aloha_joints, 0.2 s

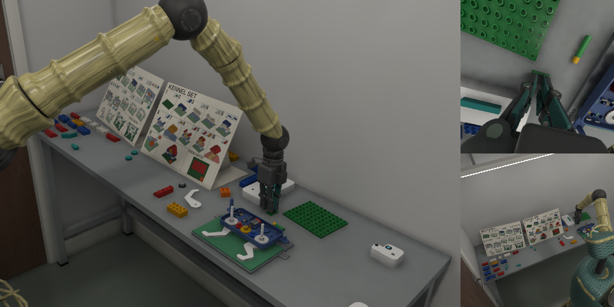R joints 129 33 -17 87 -9 -35 80, 693 -663 26, 0 0 -100, -95 32 0, 11. Torso joints 634. Base. Camera -466 -1082 781, 81 40 -43, 45 -89 3
[2.257, 0.569, -0.304, 1.527, -0.166, -0.619, 1.398, 0.10, 0.634, 0.000, 0.000, 0.000]

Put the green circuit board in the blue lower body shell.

[2.281, 0.562, -0.315, 1.535, -0.165, -0.632, 1.397, 0.06, 0.634, 0.000, 0.000, 0.000]
